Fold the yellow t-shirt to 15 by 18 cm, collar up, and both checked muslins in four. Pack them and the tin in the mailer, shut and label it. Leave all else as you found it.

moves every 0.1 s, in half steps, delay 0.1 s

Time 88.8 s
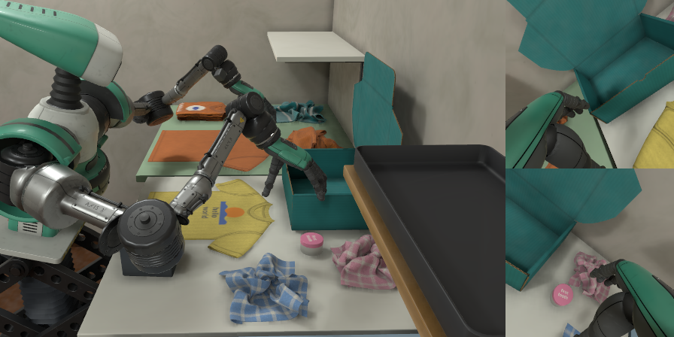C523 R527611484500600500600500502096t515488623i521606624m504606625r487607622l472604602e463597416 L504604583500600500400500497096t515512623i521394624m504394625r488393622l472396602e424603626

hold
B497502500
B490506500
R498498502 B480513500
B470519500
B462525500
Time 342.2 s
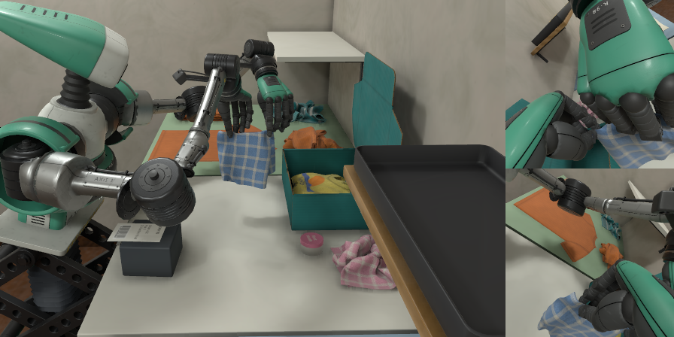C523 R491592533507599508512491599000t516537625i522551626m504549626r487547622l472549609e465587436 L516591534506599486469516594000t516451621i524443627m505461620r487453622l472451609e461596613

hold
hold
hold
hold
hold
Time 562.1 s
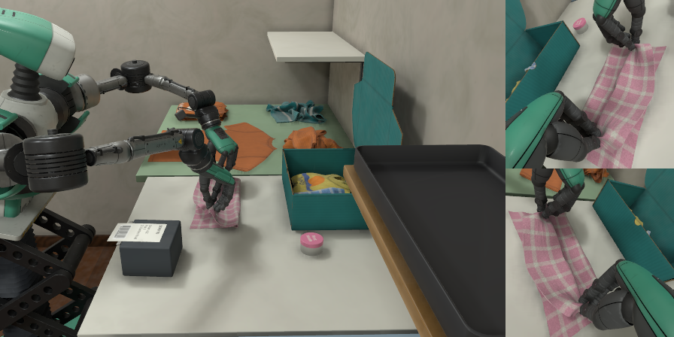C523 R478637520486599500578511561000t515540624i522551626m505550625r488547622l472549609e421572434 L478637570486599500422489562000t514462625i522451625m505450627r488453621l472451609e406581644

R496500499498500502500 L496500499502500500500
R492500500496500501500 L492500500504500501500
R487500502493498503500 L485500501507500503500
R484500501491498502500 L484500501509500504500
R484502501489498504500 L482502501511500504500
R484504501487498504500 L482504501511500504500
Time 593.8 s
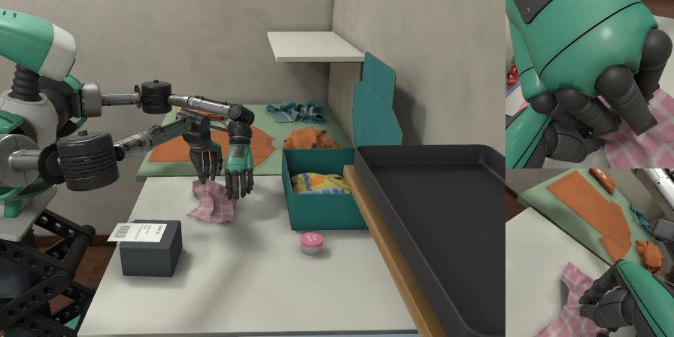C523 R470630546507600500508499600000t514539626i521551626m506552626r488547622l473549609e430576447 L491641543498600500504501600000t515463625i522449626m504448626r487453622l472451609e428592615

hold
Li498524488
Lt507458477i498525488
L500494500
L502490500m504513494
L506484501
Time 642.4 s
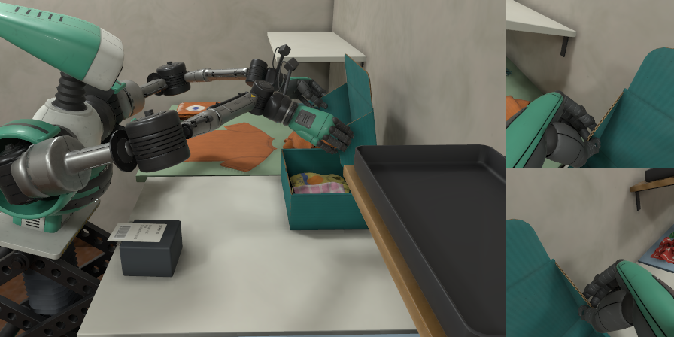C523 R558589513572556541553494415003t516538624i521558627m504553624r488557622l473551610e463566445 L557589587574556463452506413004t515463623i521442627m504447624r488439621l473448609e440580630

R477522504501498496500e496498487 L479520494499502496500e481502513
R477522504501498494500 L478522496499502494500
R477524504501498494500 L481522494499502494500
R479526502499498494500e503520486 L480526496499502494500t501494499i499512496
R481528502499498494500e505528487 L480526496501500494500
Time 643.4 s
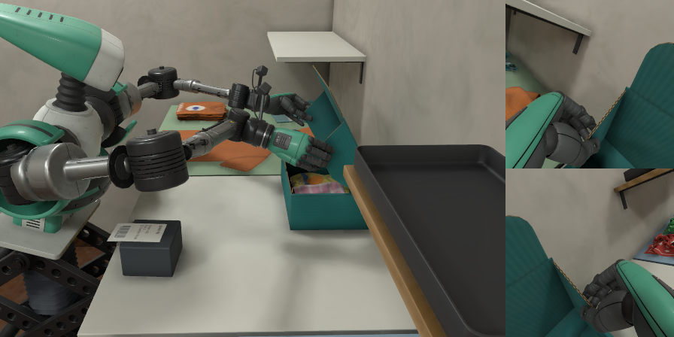C523 R547599512580545539549488414002t514538624i521558627m504553624r488557622l473551610e463573439 L546599588582545465455513412003t515463624i521442627m504447624r488439621l473448609e431585635

R487528502499498494500t501507498i499488496r500499500e503534493 L489528496499502494500
R491526502501500494500e503528496 L491524496499502494500
R493522503501500496500e502524498 L493522497
R495518503e502522498 L495516495500502498500
R499512504500498500500 L499510496
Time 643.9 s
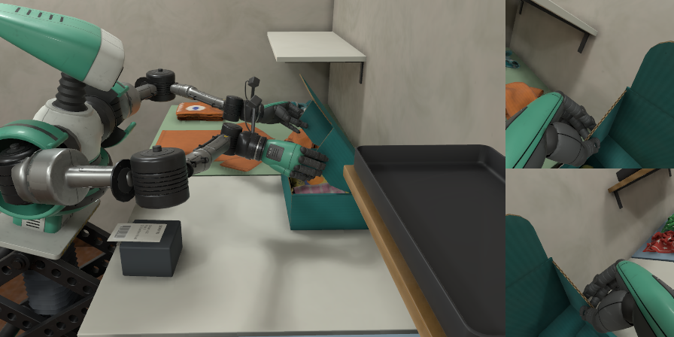C523 R544604512583540539548485413002t514538624i522557627m504553624r488556622l473551610e464580438 L543604588585540465457515411003t515463624i521443626m504447624r488439621l473448609e428587637

R502508502
hold
Rt502507498i499488496r500499500
Rt502509497i499486495m500499500 Lt501495499i500509497
Rt503514495i498483493m500498499r500498499 Lt500498500i500503499
Rt502515495i498482493r500498499 Lt500501500i500499500m500499500l500499500
Rt502514495 Lt500501500i499499500m500498500r500498500l500498500
R501504504i499482493m501498499 Lt500502500i499499500m500497500r500497500l500497500
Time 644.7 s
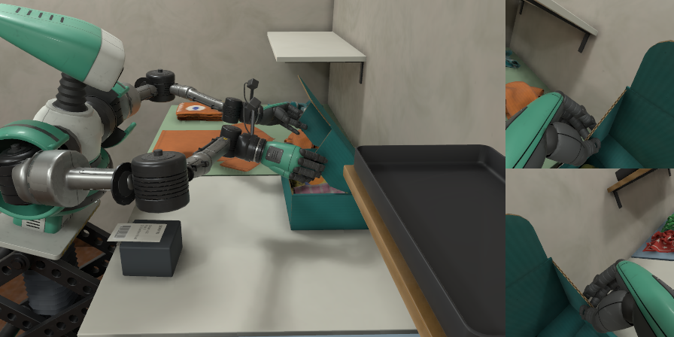C523 R544604512583540539547485413001t515539624i521557626m504552624r488554621l473551610e464582437 L543605588585540465457515411004t515464624i522441627m504447624r488439621l473448609e428588637

Ri498483494 Lt500503499i500499499m500497500r500496500l500497500
Lt500506500i500494499m500493501r500494500l500494500
Ri498482493 Lt500511500i500487499m500488501r500489501l499485500
Lt500516501i500482498m500483501r500484501l498480500
Lt500518500i500479497m500481501r500483501l500479500
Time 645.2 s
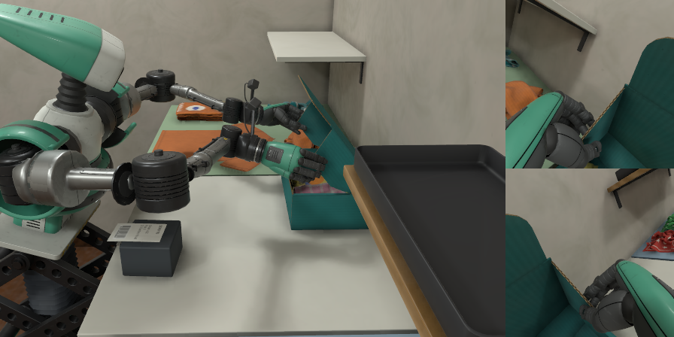C523 R544604512583540539547485413000t516539624i520556627m505552623r488554621l473551610e464582437 L543605587584540465456515411019t515470624i521434626m504439624r488431621l473440610e428588637

Lt500519500i500483499m500481501r500481500l499479500
L500500500i500491501m500485500l501485499
Lr500494500
Li500501501r500501500l501498499
Lm500499500r500503500
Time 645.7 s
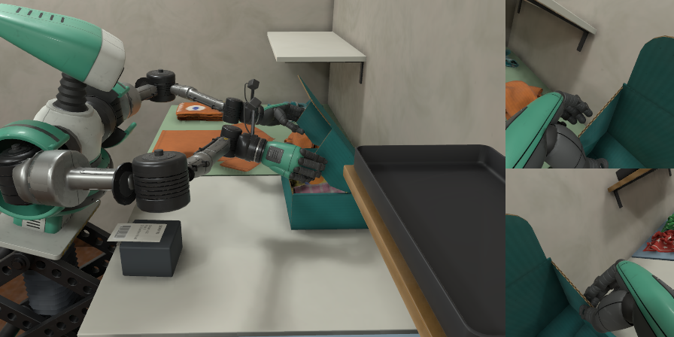C523 R544605512583540539548485413000t516539624i519556626m505552623r488554621l473551610e464582438 L543605587584540465456515412065t515493624i521412625m504413625r488408622l472413610e428587637

Lr500504500
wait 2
L498500502
L481498504502500500500
L462496509504504503500
L442486515511510506500
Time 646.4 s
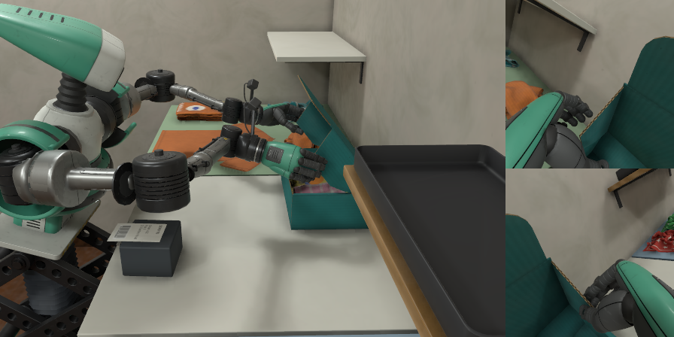C523 R544605512583540539548485413000t516539624i519555626m505552623r488554621l473551610e464582438 L542605587584541465456515412066t515494624i521413626m504412625r488412622l473414610e427588637

L432472515519514510500
L433458510522518512500
Rt501513495i501482492m500499500 L441448501524522515500
L452438497526524515500
L460432494528524515500
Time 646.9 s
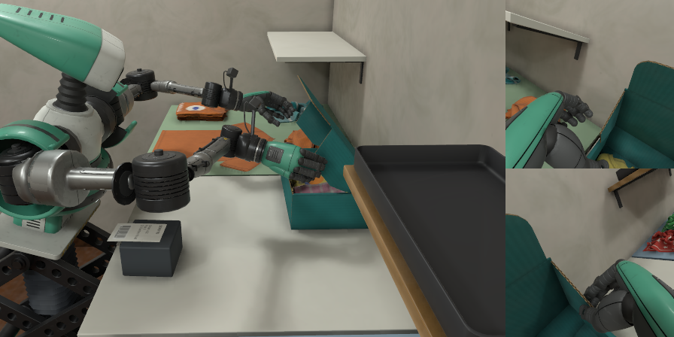C523 R544605512583540539548485413000t516539624i519556626m505552623r488554621l473551610e464582438 L527599590577552462445523420066t515494624i521413626m504412625r488412622l473414610e410588642

Rt498515495i496486494 L471428492528522515500
L483426493528522515500
L497422483526522515500
Rt499515495i497485494m500498500l500499500 L505420474526522515500
L511420463524522513500
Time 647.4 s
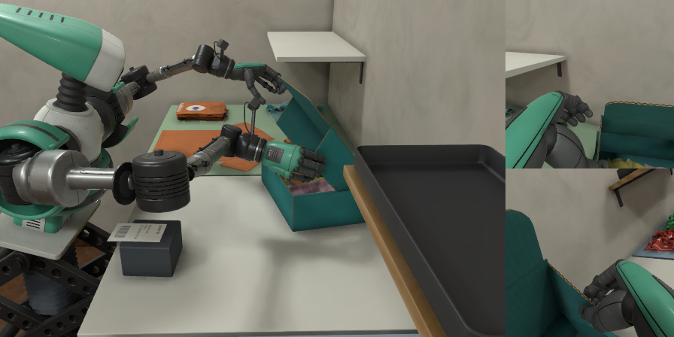C523 R544605513583540539548485414000t516539624i522554626m505551624r488554621l473551610e464582438 L519579588559572463425531441066t515494624i521413626m504412625r488412622l473414610e410585641

Ri499484493m500498499 L515422456524520513500e572452473
L518428448524520513500e573444467
L519436443526520513500
L527452436526522513500
Rt498517494i496486495 L534466431524522513500
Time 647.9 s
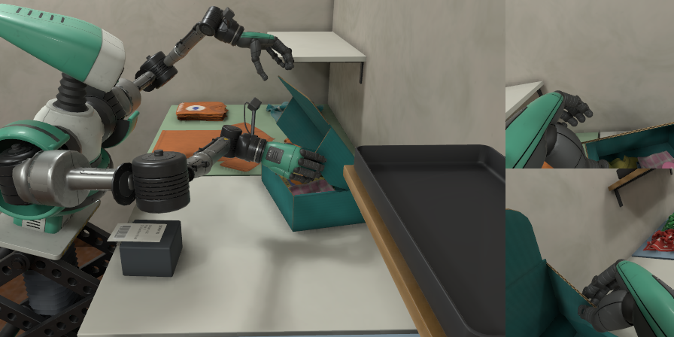C523 R544605512583540539548485414000t517538624i523552626m505550623r488554621l473550610e464582437 L521562578544585470413531461066t515494624i521413626m504412625r488412622l473414610e430573634

L544476431522520512500
L552482433520516512500
Rt499516494i499484493 L560486432520516510500
L562490432519516508500
L562492432519516510500e551464414
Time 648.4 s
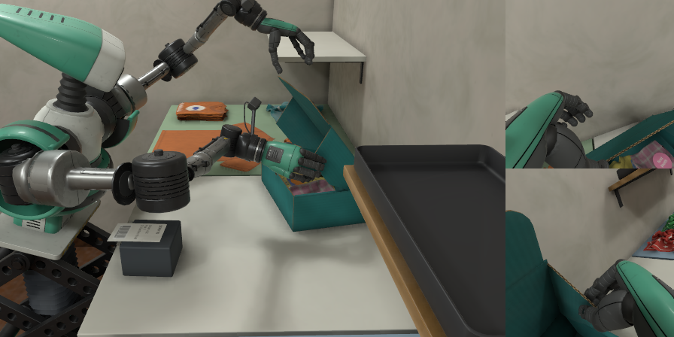C523 R544605513583540539548485414000t516538624i520553626m505550623r488554621l473550610e464582437 L533555559527595483404525486066t515494624i521413626m504412625r488412622l473414610e448561617

L561496434519514510500e544464409
Rt497516494i497486494 L560504434517514507500
L555518435515514507500
L545534444513512507500
L533544457511508504500
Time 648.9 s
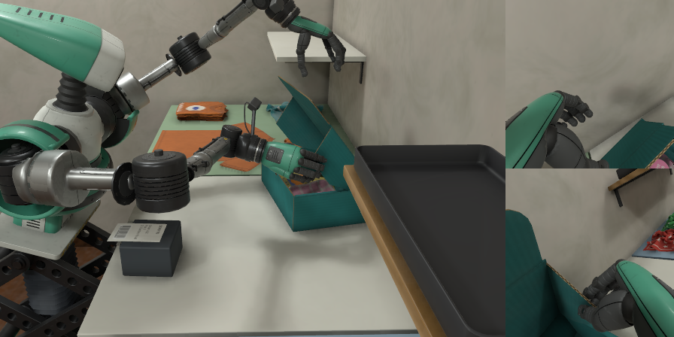C523 R544605512583540539548485414000t517538625i522553626m505550623r488554621l473550610e464582438 L548555542516599496401516503066t515494624i521413626m504412625r488412622l473414610e460554593

L515544474506504501500
L502536488502502500500
L498520498
hold
Ri497485493
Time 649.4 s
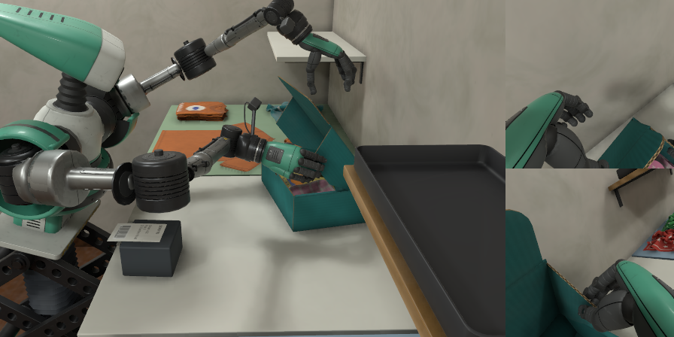C523 R544605513583540539548485414000t517538625i522553626m505550623r488554621l473550610e464582437 L552565536513599500401513508066t515494624i521413626m504412625r488412622l473414610e463557588

hold
hold
Ri502484493 L499498496500498500500
L498498487500496500500
L498498481500494500500
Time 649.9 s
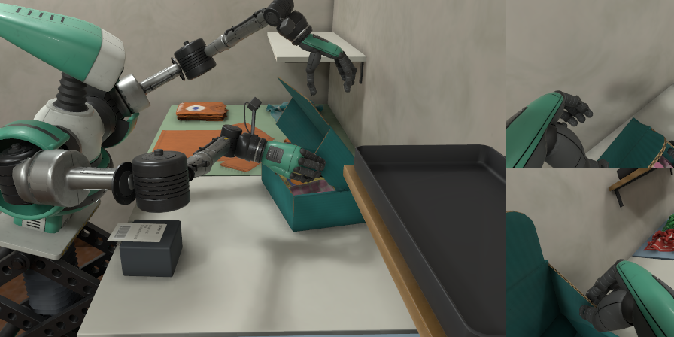C523 R544605513583540539548485414000t515538624i517552625m505550623r488554621l473550610e464582438 L552565536514599500401514508066t515494624i521413626m504412625r488412622l473414610e463557588

Rt496516494i496487495 L498498479500490498500
L494498478502488498500
L490500478502488500500
Ri499485493 L487502481502488500500
L485504485500490500500
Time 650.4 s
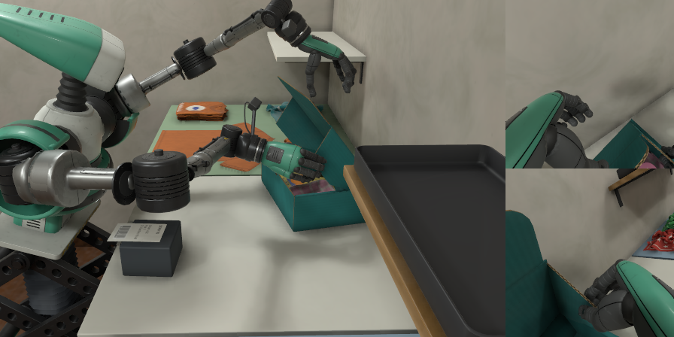C523 R544605513583540539548485414000t516538624i520553626m505550623r488554621l473550610e464582438 L551564530514599502401514499066t515494624i521413626m504412625r488412622l473414610e464555583

L481508492500494500500
L480512496e495496515
L482516497500500502500
L482518497
L486522497500500502500t501503500
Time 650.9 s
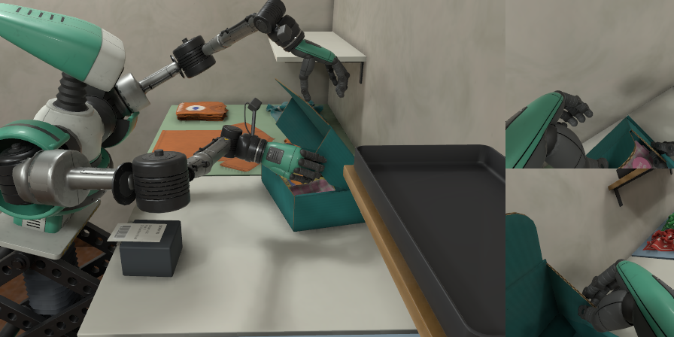C523 R544605512583541539548486414000t517538625i523552626m505550623r488554621l473550610e464582437 L547566528514599503401514494064t515492624i521413626m504412625r488412622l473414610e463554584

L488522498500500502500t501504500
Rt497517493i497487494 L490526498499500504500t501505500
L492528498499500504500
L496530499501500504500t501505500
L498530500501500504500t501505500
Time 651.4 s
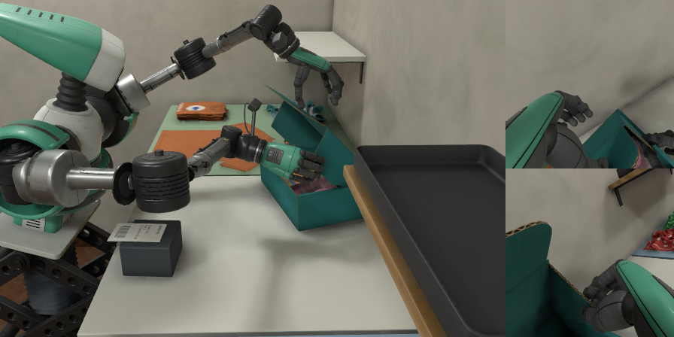C523 R544606513582541539548486414000t515537625i522551625m505550623r488554621l473550610e464582438 L544571527511599502401511494064t515492624i521413626m504412625r488412622l473414610e463556587

Rt501519493i498488495 L500530498499500504500t500505500
L500530500499500504500
L500526500
L502522500
L502516500500500500500t499500501
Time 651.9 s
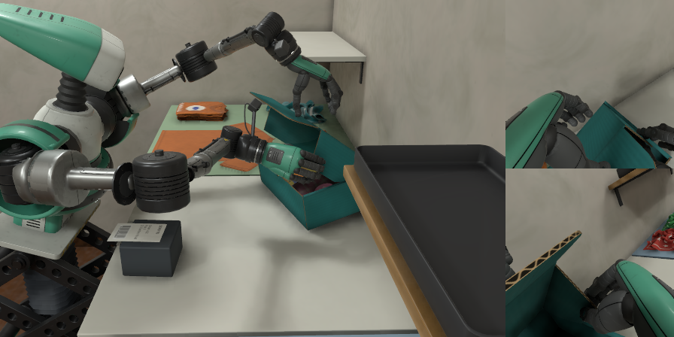C523 R544606513583540539548485414000t513536625i521550625m505550623r488554621l473550610e464582438 L543576527507600501400507494069t516497624i521413626m504412625r488412622l473414610e464558587

Lt499499501
Rt504520493 Lt498498501
Lt498497500
Lt498497500
Lt499497500
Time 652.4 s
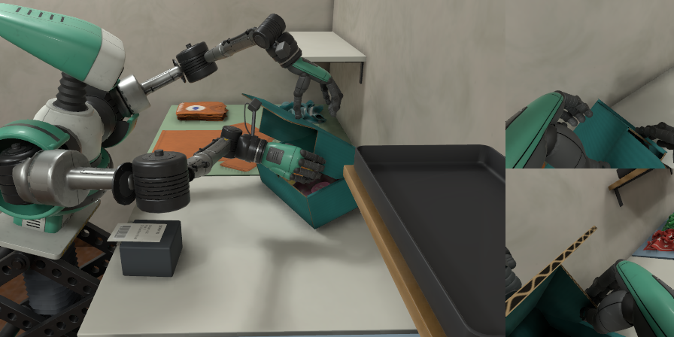C523 R544605513583540539548485414000t513536625i521550625m505550623r488554621l473550610e464582438 L543577527506600501400506493069t515496625i521413626m504412625r488412622l473414610e464559587

hold
Lt500499500
hold
Rt505519493
Lt501502500
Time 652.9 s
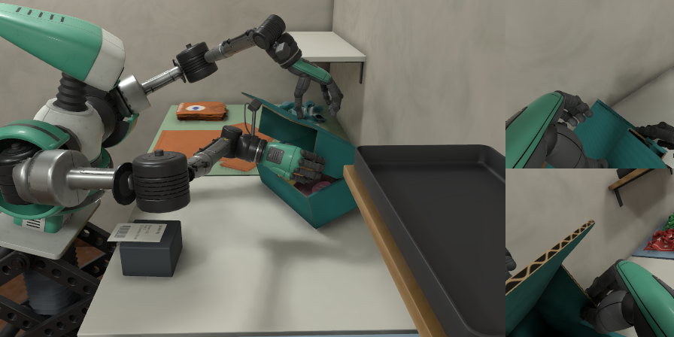C523 R544605512583540539548485414000t513537625i521550625m505550623r488554621l473550610e464582438 L543578527506600501400506493064t514492625i521413626m504412625r488412622l473414610e464559588

hold
hold
L500500500t502503500
L500496500
L498490500t502503499
L498484500
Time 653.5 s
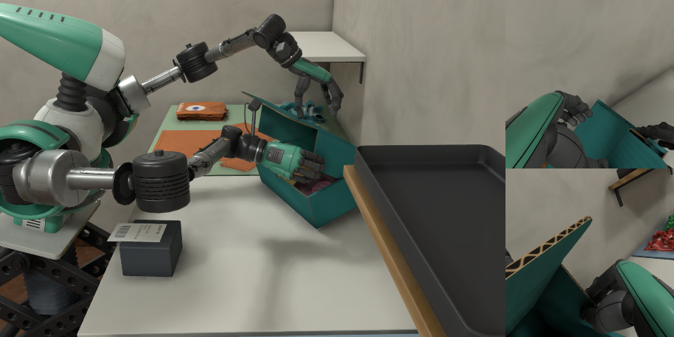C523 R544605512583540539548485414000t514537625i521550625m505550623r488554621l473550610e464582437 L543577527506600501400506494065t515492625i521413626m504412625r488412622l473414610e464559588

L498482500t501504499
L500482500
L500482500t501504500
L498482500
L498482500
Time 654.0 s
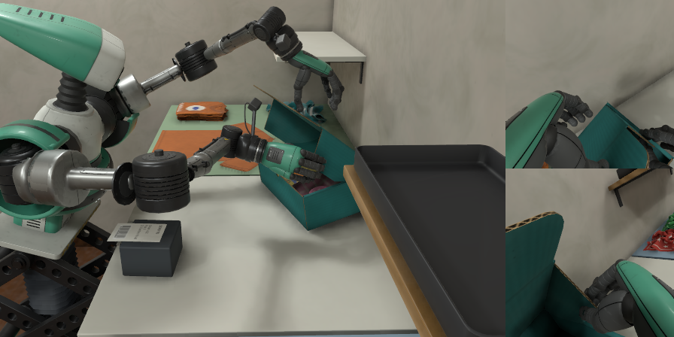C523 R544605512583540539548485414000t515537624i521551625m505550623r488554621l473550610e464582437 L543573527506600501400507494066t515494624i521413626m504412625r488412622l473414610e464557586

L500482500t501502501
L502480500t500502501
L504482501
L504482501t500501500
L504484501e496488491
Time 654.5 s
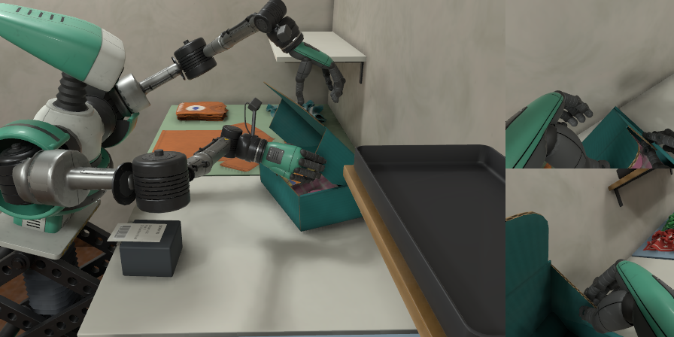C523 R544605512583541539548485414000t515537624i521552626m505550623r488554621l473550610e464582438 L544568527506600501400506494067t516495625i521413626m504412625r488412622l473414610e464556584

L502482500
L504482503t500501500
L504484501
L506488501t499500500
L504490501
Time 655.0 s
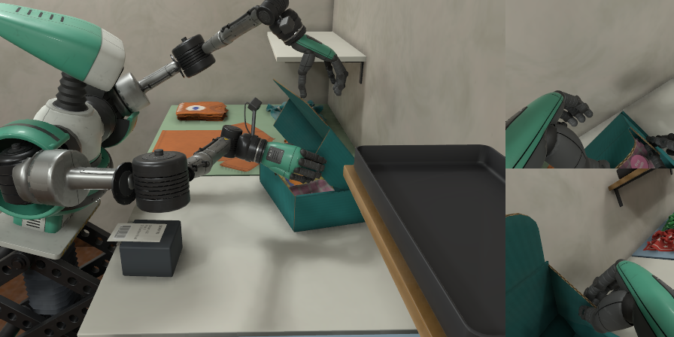C523 R544605512583541539548485414000t516538624i521552626m505550623r488554621l473550610e464582438 L545564528506600501400507494067t516495625i521413626m504412625r488412622l473413610e463553581

L504492501t500499500
hold
hold
hold
Rt502511496i499491496 L500498502500500498500
Rt500503499i500498499 L499494504
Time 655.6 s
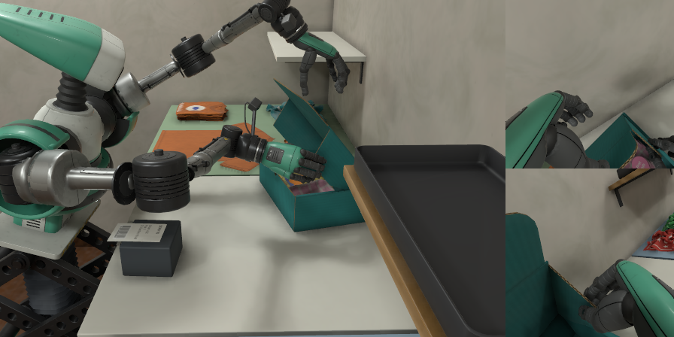C523 R544605513583541539548485414000t516538624i521552626m505550623r488554621l473550610e464582438 L546563528507600501400507494067t515494625i521413626m504412625r488412622l473413610e463553580

Rt500499500i500501500m500501500r500501500l500501500 L501492506501500496500
R496498499t500498500i500501500m500502500r500502500l500502500 L502492509501498494500
R489500496t500498500i500502500m500503500r500503500l500503500e499508494 L502492509501498494500
R479500494t500498500i500502500m500503500r500503500l500503500e497516485 L502492509501498494500
R465500491499496496500t500494500i500509500m500508501r500507500l500508500e494526477 L502492509503498494500
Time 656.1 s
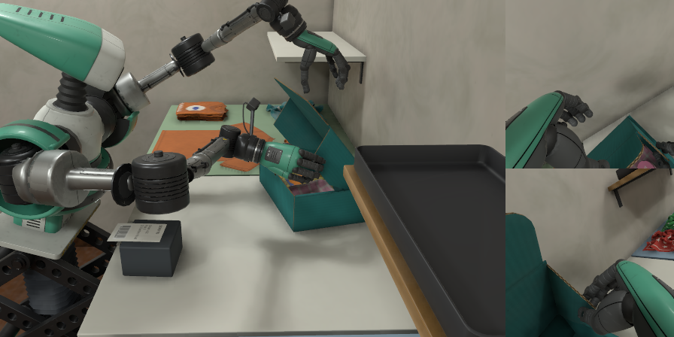C523 R543605512583541539548485414003t516535625i521554626m505552623r488556621l473552610e464582437 L547562530511599502401511493067t515494625i521413626m504412625r488412622l473413610e463553581

R457498490500494492500t499489500i500514500m500514502r500512501l500517500e490530468 L502492509503498494500
R451496489500492490500t499485500i500516500m500518502r500512501l500520500e488536467 L504494509501498494500
R452494493500492488500t499483500i500518500m500518502r500514501l500517500e486536469 L504494511501498494500
R457496502499490485500t500482500i500518500m500519501r500516501l500518500e488538477 L504498513
R462494515499488484500t500483499i500517499m499518500r500520500l500519499e492536486 L504498513501500496500
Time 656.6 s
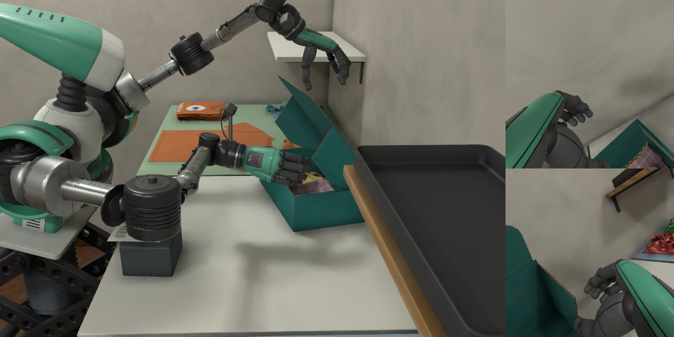C523 R533604510583535543552482416036t515520625i521572626m505571625r488570622l473573610e461590429 L548560532515599504402516491067t515494625i521413626m504412625r488412622l473413610e462552583

R468496527499488485500t500489500r500514500e498538502 L506502513500500498500
R475492536499490485500r500509499e502538513 L508498514
R480492543499490485500i500502500m500502500e502538521 L508498514
R485494546499490485500r500501500e503538525 L506500513
R495494546501490486500e503536527 L506498513
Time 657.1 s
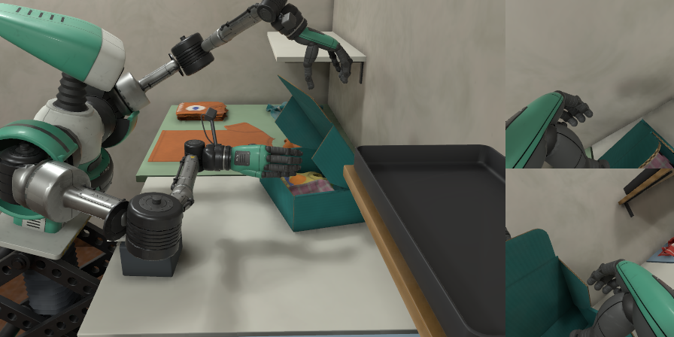C523 R524602519582524552557472422070t515504625i521589625m504589625r487590621l472592608e461600430 L550560536517599505402517491067t515494625i521413626m504412625r488412622l473413610e462553585

R503496547501490486500e503538527 L506500511
R512496545499490485500e501536529 L504498509
R516496544498490487500e501534529 L503498507
R521496541500490488500e499530528
R525498539500490488500e501522527
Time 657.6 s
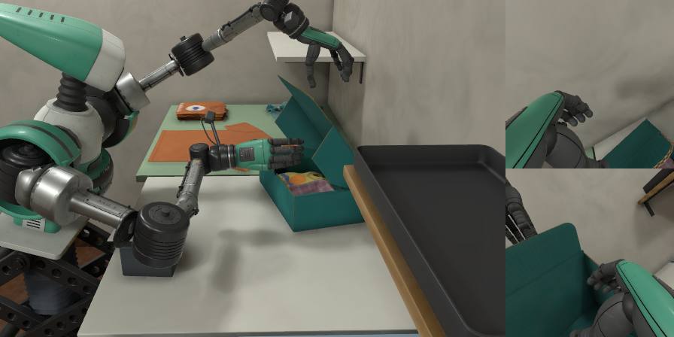C523 R527601531580515559560465428070t515504625i521589625m504589625r487590622l473592608e461609438 L551560538517599505402517491067t515494625i521413626m504412625r488412622l473413610e462553586

R532498533500492488500e499518524
R536502525500494492500e497522524
R524502515
R507500503500498498500
hold
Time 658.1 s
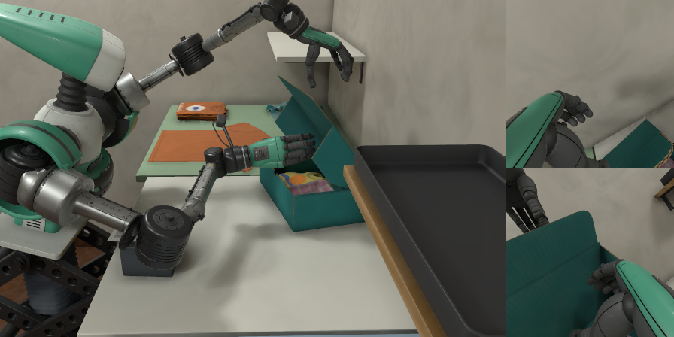C523 R534601538577510563561460431070t515504625i521589625m504589625r487590622l473592608e461615444 L551560538517598505402517491067t515494625i521413626m504412625r488412622l473413610e462553586

hold
hold
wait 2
R500500498
hold
hold
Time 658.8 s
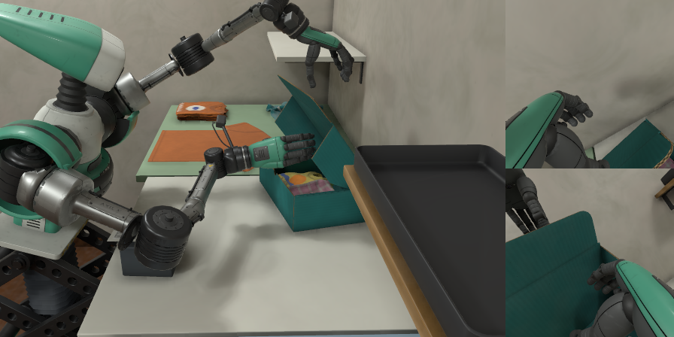C523 R534601537577509563561460431070t515504625i521589625m504589625r487590622l473592608e461615444 L551560538517598505402517491067t515494625i521413626m504412625r488412622l473413610e462553586

hold
R506502503498500500500
R511504504496500499500
R519506508492500498500 L498500500
R525506509490498500500
R529504510490498500500 L496502499
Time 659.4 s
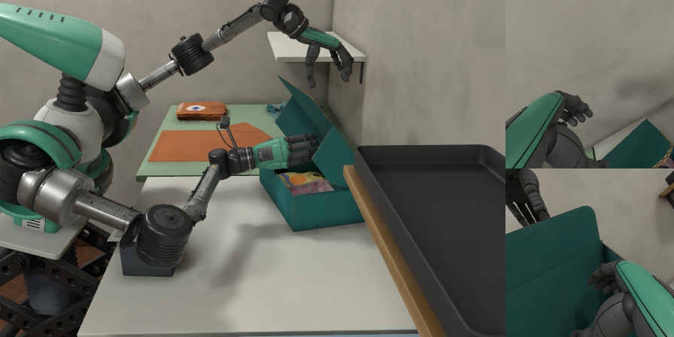C523 R537602538577511563561457433070t515504625i521589625m504589625r487590622l473592608e461614445 L551560538517598505402517491067t515494625i521413626m504412625r488412622l473413610e462553586

R531500508490498500500 L496502499500502500500
R529500508490498500500 L494502499
R529496510490498500500e508482510 L494502499
R523492508e508482510 L492502498
R519486506 L494502499
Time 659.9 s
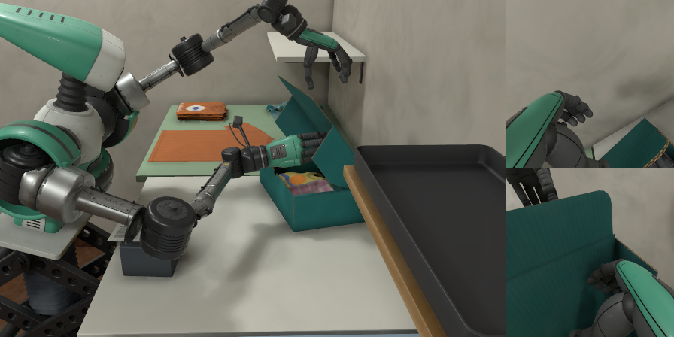C523 R544603540576517563562452438070t515504625i521589625m504589625r487590622l473592608e463611447 L550561538517598504402517492067t515494625i521413626m504412625r488412622l473413610e462554587

R512486502 L494502499
R508486502
R504492501 L496500499
Ri501501500 L498500500
Lt500502499
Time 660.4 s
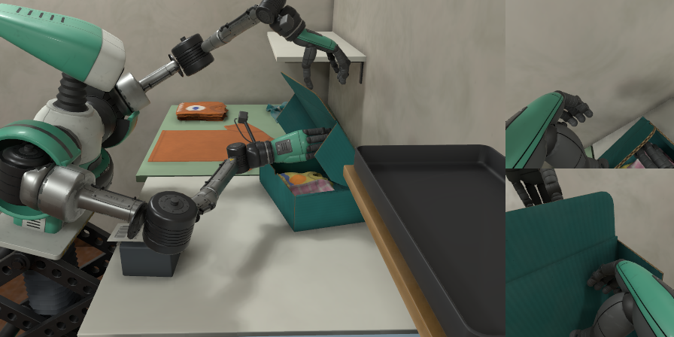C523 R548600541576517563562451439069t515504625i520587625m504589625r487590622l473592608e464609449 L549561538517598505402517492065t515492625i521413626m504412625r488412622l473413610e462554588

Ri501503500
hold
Ri501504500 Lt500503500
Ri502504500
L496500499t500503500
Ri502504500 Lt500503500
Ri501505500
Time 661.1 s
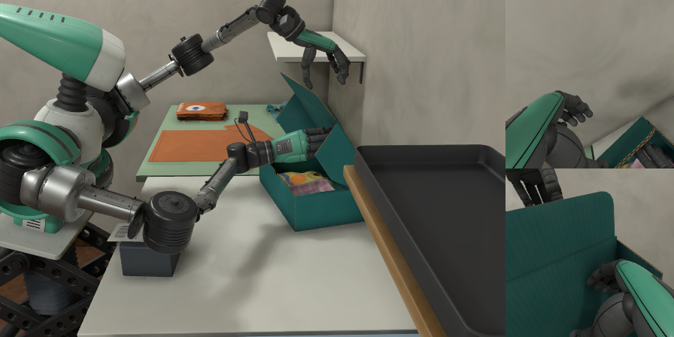C523 R547600541576517563562451439069t515504625i521588626m504589625r487590622l473592608e464609449 L549561538517598504402517492065t515493624i521413626m504412625r488412622l473413610e462554588

Lt500504500
hold
Ri501505499 L498500500
Ri501506499 L494504499t500504500
L490508498
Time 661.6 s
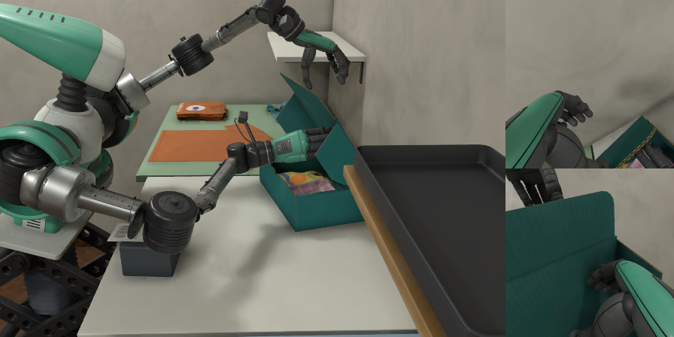C523 R547600541576517563562451439070t515504625i521588626m504589625r487590622l473592608e464609449 L549561538517598504402517492066t515493624i521413626m504412625r488412622l473413610e462554588

L486512497500498502500
L486516497
Ri501507500 L486518499500498502500t500505500
L486518499499500504500
L488518498499500504500t499505500
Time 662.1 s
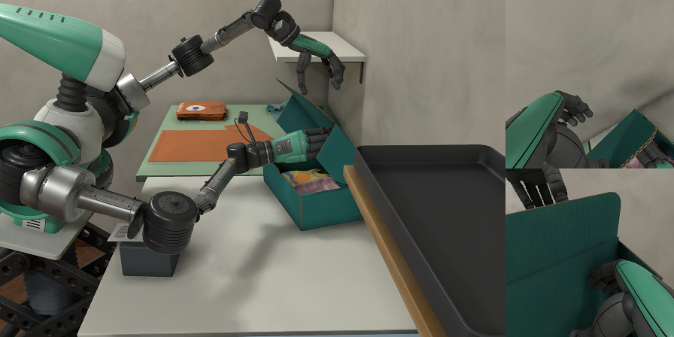C523 R547600541576517563562451439070t515504625i521588626m504589625r487590622l473592608e464609449 L546565537515599504402516491065t516493624i521413626m504412625r488412622l473413610e461555591

L490520498499500504500
Ri501506499 L490520498499500504500t499505500e498504510
L492522498499500504500t498504500e498502508
L494522499499500504500
L496522499499500504500
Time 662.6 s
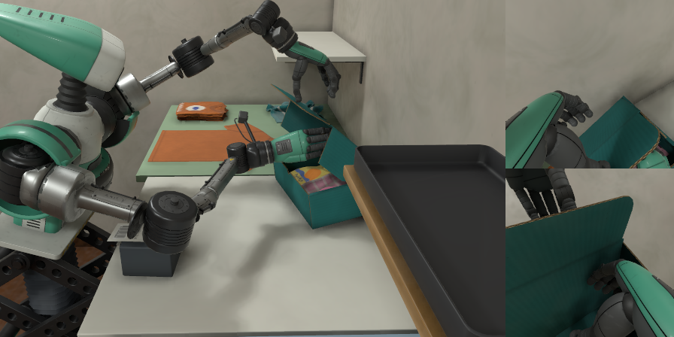C523 R547600541576517563562451438070t515504625i521589625m504589625r487590622l473592608e464609449 L543569536511599503401512491068t516496625i521413626m504412625r488412622l473413610e461556593

L498520500499500504500
L500518500t499500500
L500514500500500502500
L500510502t499499500
Lt499498499
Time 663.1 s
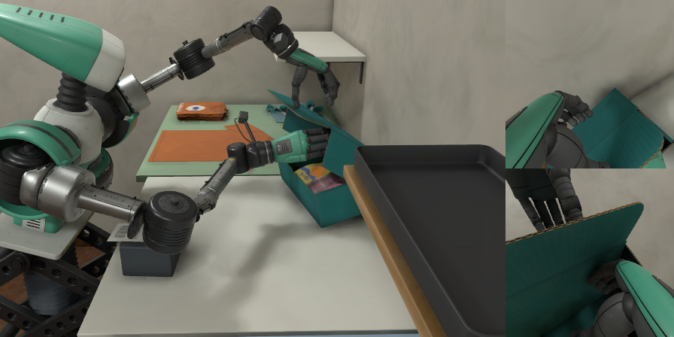C523 R548600541576517563562452438070t515504625i521590625m504589625r487590622l473592608e464609449 L543573536508600502401508490069t515497625i521413626m504412625r488412622l473413610e462558593

hold
Lt499498499
Ri502505499
L502500500t499499500
L504496501
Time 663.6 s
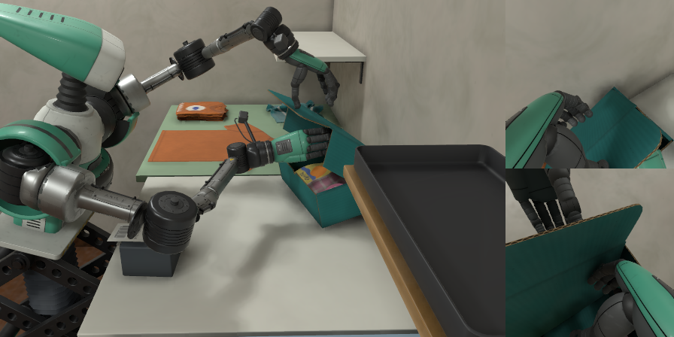C523 R548600541576517563562452438071t515504625i521590625m504589625r487590622l473592608e464609449 L543574536508600502401508490066t515494624i521413626m504412625r488412622l473412610e462558593

Ri502504500 L504490501t499500501
Ri502503500 L504488501
L504488499t500501501
Ri501502500 L504488499
Ri501501500 L504486501
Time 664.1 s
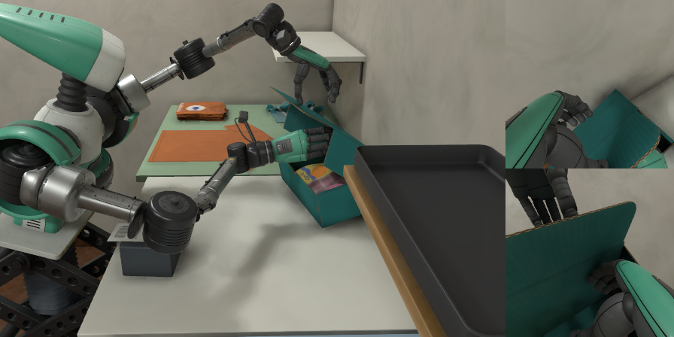C523 R548600541576517563562451438072t515504625i522592625m504589625r487590622l473592608e464609449 L544571536508600502401508490065t514493625i521413626m504412625r488412622l473412610e462557592

L504486501t501501500
Ri499498500 L504486501t501502500
Ri499497500 L502486498
L504486499t501502500
Ri499498500 L504488499
